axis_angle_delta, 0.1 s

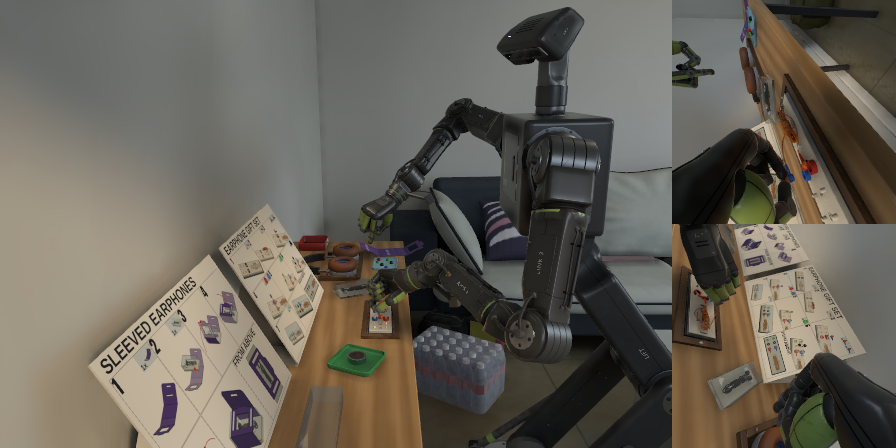R 443 -245 138, 34 -1 -94, 59 78 20, 0, tips 21 44 80, 17 47 124, 6 44 75, -10 41 66, -22 39 60. L 423 33 40, 75 25 -61, -29 96 4, 0, tips 18 -37 106, 19 -55 108, 7 -43 71, -10 -41 63, -21 -39 57. Base. Camera 310 1217 567, 15 -96 -25, -99 -15 -3

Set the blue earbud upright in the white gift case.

right position: 0.0 0.0 0.0; thumb: 0.0 0.0 0.0; index: 0.0 0.2 0.1; middle: 0.0 0.0 0.0; ring: 0.0 -0.1 0.0; little: 0.0 0.0 0.0
left position: -0.1 0.2 0.0; rotation: 0.18 -0.94 0.28 8.8; thumb: 0.0 -0.1 0.0; index: 0.0 0.1 -0.1; middle: 0.0 0.0 0.1; ring: 0.0 0.0 0.0; little: 0.1 0.0 -0.1
base: 0.0 0.0 0.0
